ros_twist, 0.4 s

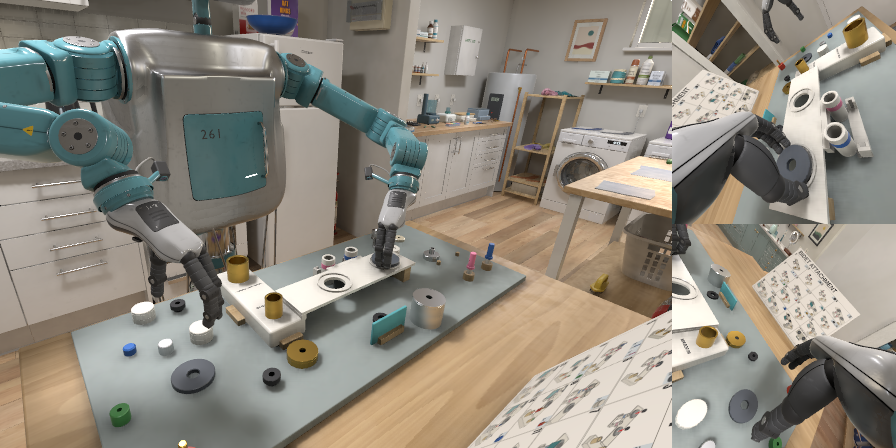R 480 -281 146, 2 1 -100, 97 26 2, 90, tips 15 -7 124, 24 96 126, 6 101 125. L 499 140 79, 0 -1 -100, -49 87 -1, 55, tips 16 -10 125, 24 -80 126, 6 -80 126. Base. Camera 898 -439 436, -63 67 -39, 71 70 5

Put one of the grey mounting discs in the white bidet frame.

right_twist: {linear: {x: 0.001, y: 0.001, z: -0.168}, angular: {x: 0.00, y: 0.01, z: -0.01}}
right_gripper: {position: 0.072}
right_thumb: {thumb_x: 0.000, thumb_y: 0.018, thumb_z: 0.002}
right_index: {index_x: 0.000, index_y: -0.004, index_z: 0.000}
right_middle: {middle_x: 0.000, middle_y: -0.013, middle_z: 0.000}
left_twist: {linear: {x: 0.000, y: 0.000, z: 0.002}, angular: {x: 0.00, y: 0.00, z: 0.00}}
left_gripper: {position: 0.063}
left_thumb: {thumb_x: 0.000, thumb_y: 0.011, thumb_z: 0.000}
left_index: {index_x: 0.000, index_y: -0.013, index_z: 0.000}
left_middle: {middle_x: 0.000, middle_y: -0.015, middle_z: 0.000}
cmd_vel: {linear: {x: 0.000, y: 0.000}, angular: {z: 0.000}}
